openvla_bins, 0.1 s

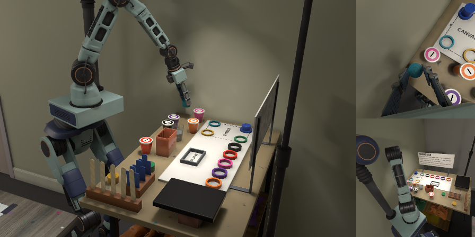R 39 -98 1849, 30 79 53, 43 38 -82, 42. Base. Camera 775, 2 -91 -41

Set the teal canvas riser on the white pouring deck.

141 124 117 128 131 129 63 128 128 128
